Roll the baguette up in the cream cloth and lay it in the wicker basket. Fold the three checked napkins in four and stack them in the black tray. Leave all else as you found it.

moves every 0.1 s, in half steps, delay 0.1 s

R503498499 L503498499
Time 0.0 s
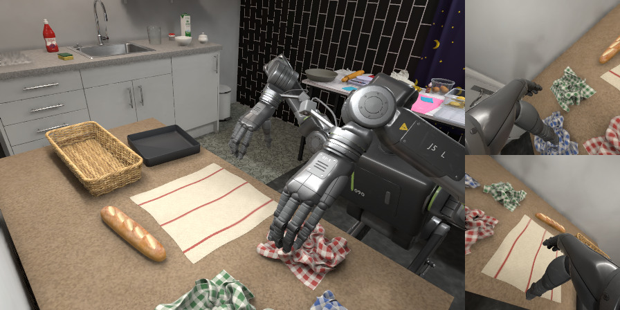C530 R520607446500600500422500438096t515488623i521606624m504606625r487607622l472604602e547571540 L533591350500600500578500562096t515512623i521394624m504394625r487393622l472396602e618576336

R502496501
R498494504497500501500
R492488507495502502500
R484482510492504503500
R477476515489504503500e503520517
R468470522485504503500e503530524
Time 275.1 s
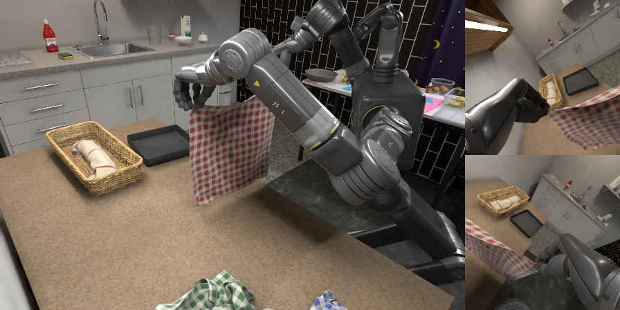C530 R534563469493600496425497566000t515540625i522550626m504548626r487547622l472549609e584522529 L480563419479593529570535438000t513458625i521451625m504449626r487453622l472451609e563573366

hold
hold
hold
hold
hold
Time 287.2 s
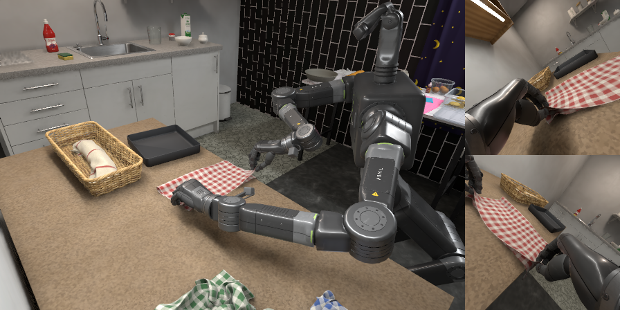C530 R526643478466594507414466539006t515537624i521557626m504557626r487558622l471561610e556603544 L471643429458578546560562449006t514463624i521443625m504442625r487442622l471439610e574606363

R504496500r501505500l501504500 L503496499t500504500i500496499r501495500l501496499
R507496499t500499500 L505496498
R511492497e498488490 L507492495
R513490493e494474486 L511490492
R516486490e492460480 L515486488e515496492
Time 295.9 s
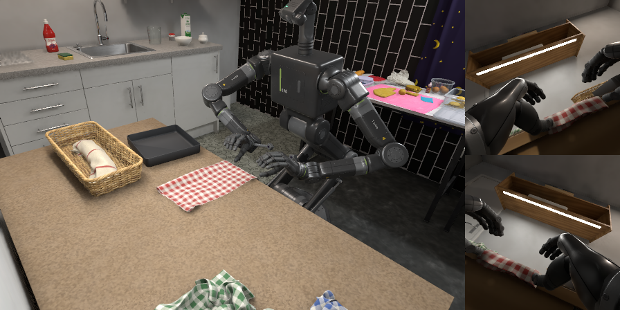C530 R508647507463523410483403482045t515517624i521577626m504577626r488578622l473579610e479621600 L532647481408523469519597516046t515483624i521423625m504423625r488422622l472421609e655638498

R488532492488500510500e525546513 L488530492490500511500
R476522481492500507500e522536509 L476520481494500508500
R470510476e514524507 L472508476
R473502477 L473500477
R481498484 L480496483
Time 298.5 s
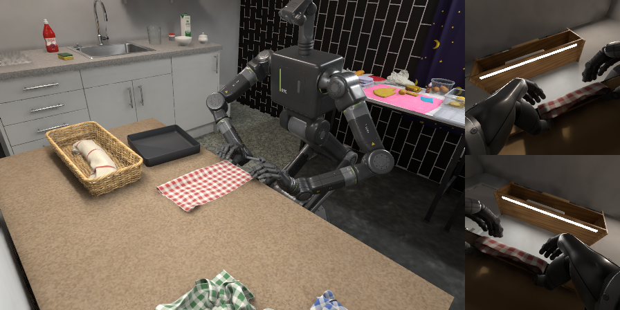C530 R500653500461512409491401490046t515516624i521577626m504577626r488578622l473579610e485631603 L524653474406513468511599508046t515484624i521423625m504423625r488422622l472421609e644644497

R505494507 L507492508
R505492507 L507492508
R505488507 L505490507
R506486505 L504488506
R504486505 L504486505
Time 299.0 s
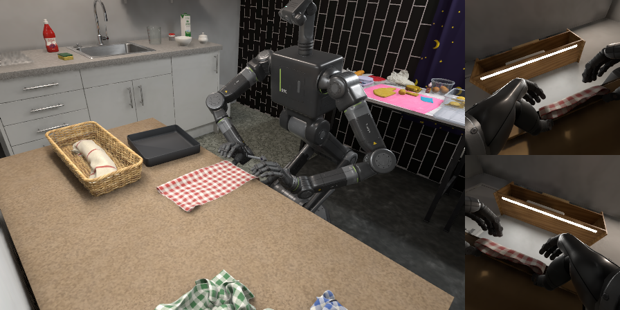C530 R502651501462512409491401490046t515517624i521577626m504577626r488578622l473579610e484631604 L526652476406513468511599508046t515484624i521423625m504423625r488422622l472421609e646643497

R503486504 L503486504
R501486503 L501484503
R501486503 L501484503
R499486502 L501486503
L501490503
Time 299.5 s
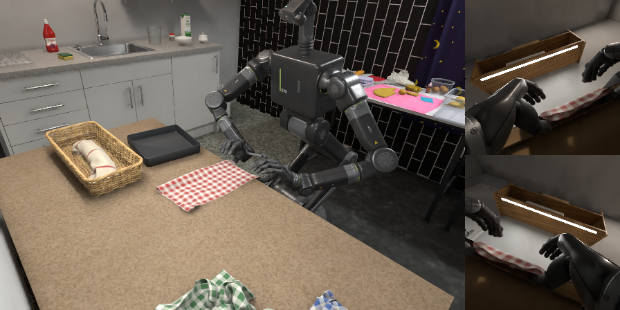C530 R502648502461512409491401491046t515517624i521577626m504577626r488578622l473579610e483630604 L526648476406513468511599508046t515484624i521423625m504423625r488422622l472421609e647642497

R501494503
hold
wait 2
Rt500506500i500495500m500494500r500495500l500497500 Lt500494500i500504500m500505500r500505500l500506500
R501500503 L500500504
R501502503t500505500i500494500m500494500r500494500l500497500 Lt500495500i500504500m500505500r500505500l500506500
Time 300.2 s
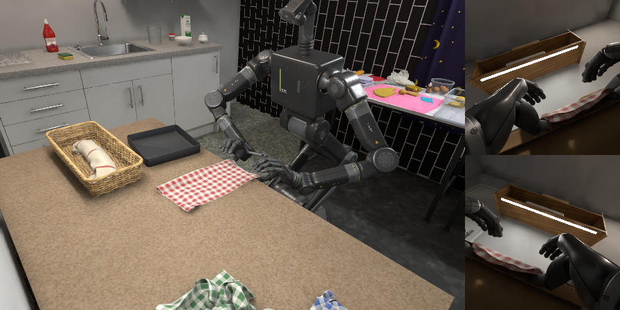C530 R502647502462512409491401491043t515518624i521576626m504576626r488577622l473579610e483630605 L526647476406513468511599508044t515483624i521424625m504424625r488423622l472422609e647642497

R503502504t500504500i500494500m500494500r500494500l500497500 L500502504t500495500i500504500m500505500r500506500l500506500
Rt500504500i500494500m500494500r500494500l500497500 Lt500496500i500504500m500505500r500506500l500506500
R503500504t500504500i500494500m500494500r500494500l500497500 L502500505t500496500i500504500m500505500r500506500l500505500
Rt500504500i500494500m500494500r500494500l500496500 L502500505t500495500i500504500m500505500r500506500l500505500
R502502505t500505500i500494500m500494500r500494500l500496500 Lt500495500i500504500m500505500r500506500l500505500
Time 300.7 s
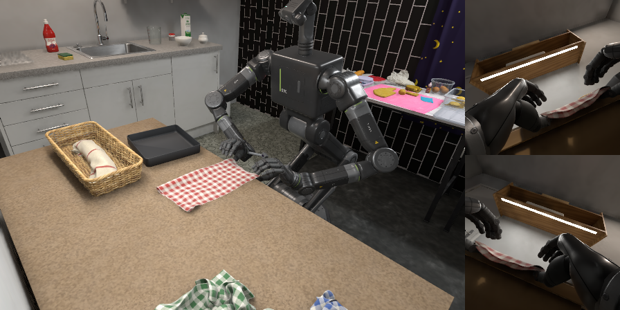C530 R503648502462512409491401491025t515525625i521566626m504565626r488567622l472574610e483630605 L526648477406513468511599508028t515475625i521431625m504433625r488433622l472432609e647642497

Rt500505500i500494500m500494500r500494500l500495500 L501500503t500495500i500504500m500505500r500506500l500505500
R500502504t500505500i500494500m500494500r500494500l500495500 L501500503t500495500i500504500m500505500r500506500l500505500
R501500503t500505500i500494500m500494500r500494500l500494500 L502502505t500495500i500504500m500505500r500506500l500505500
R503502504t500505500i500494500m500494500r500494500l500494500 Lt500495500i500504500m500505500r500506500l500505500
Rt500505500i500493500m500493500r500494499l500494500 Lt500495500i500504500m500505500r500506500l500505500
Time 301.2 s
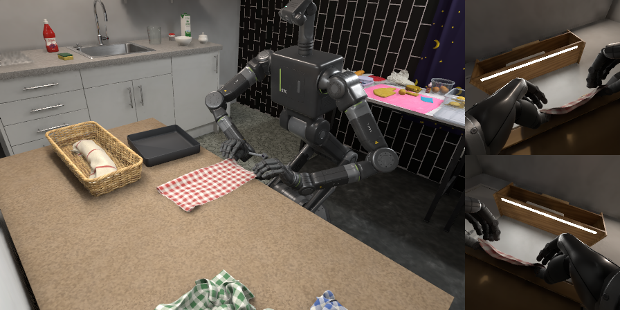C530 R503649502462512409491401491009t515532625i521556626m504556626r488557622l472566610e483630605 L527649477406513468511599508013t515467625i521437625m504441625r488443622l472440609e647642497

R503500504t500505500i500493499m500493499r500494499l500494500 L501500503t500495500i500504500m500505500r500506499l501505500
Rt500505500i500494498r500495500l500494500 Lt500495500i500504500m500505500r500506499l501505500
Rt500507500r500496500l500494499 Lt500494500i500504500m500506500r500505500l500505500
Rt500505499i500498499l501493499 Lt500494500i500505500m500506500l500505500
Rt501511496i499494498m501495498l501493500 Lt500493499i500505500m500506499l500503500
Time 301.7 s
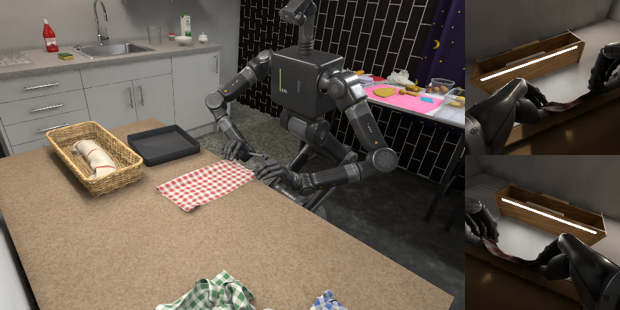C530 R503649503462512409491401491000t515536626i522551625m503550627r488548622l472556609e483631605 L527649477406513468511599508000t515460625i521443625m504448626r488452622l472448609e648643498

Rt502517494i498490497m501493497 Lt500494499i500506500
Rt502521492i498488495m501492496 Lt500496498i499507499m501504498
Li499508498
Lt501488496m501506497
Rt503522492 Lt502480494i499508497m500507497
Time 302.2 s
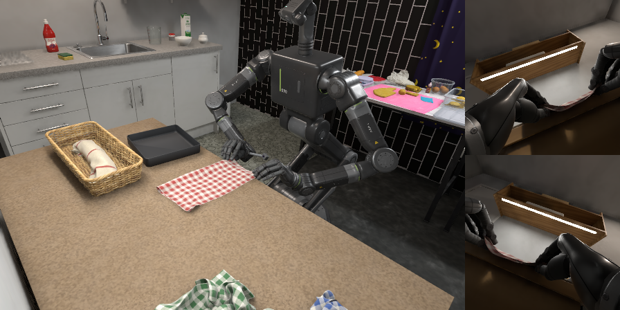C530 R504649503462512409491401491000t514536625i521550625m504549626r488547621l473549609e483631605 L527649477406513468511599508000t514463626i521448626m504450627r488453622l472451609e648643498

Lt502475491i499510495m500508496
Lm501508496
hold
Lt503478492
hold
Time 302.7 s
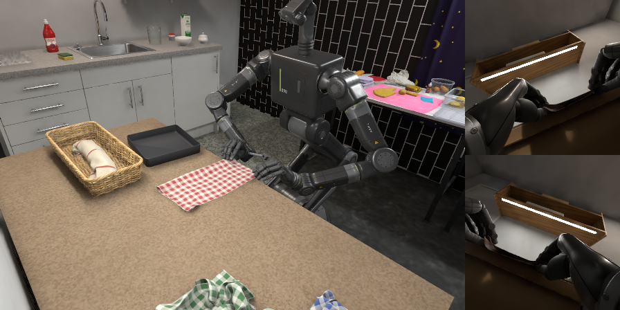C530 R504649503462512409491401491000t514537625i521551626m504549626r488547621l473549609e483631605 L527649477406513468511599508000t514460625i521447626m504450627r488453622l472451609e648643498

R499500502
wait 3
L499498502e501508512
Le503526538
Re498494495 Le503538560
R499498502 Le501544572
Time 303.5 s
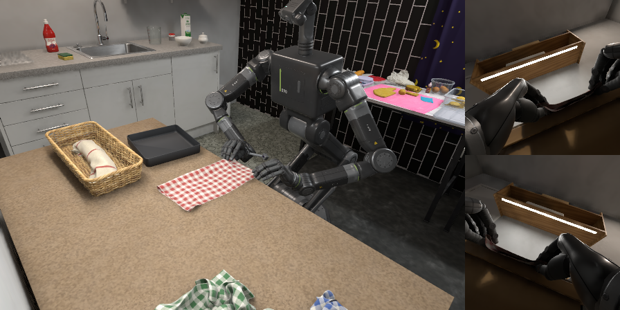C530 R503649503462512409491401491000t514537625i521551626m504549626r488547621l473549609e484631605 L527649477406513468511599508000t515459625i522446626m504449627r488453622l472451609e648645500

Le495540572
Le491538570
Le487534565
Le483532563
Le480528562
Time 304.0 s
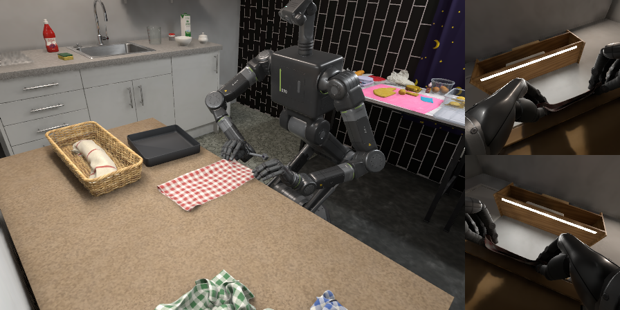C530 R503649503462512409491401491000t514537625i521551626m504549626r488547621l473549609e483630604 L527649477406513468511599508000t515459625i522446626m504449627r488453622l472451609e646654517

Le476526560
Le473522558
Le472520555
Le468520553
Le465518554
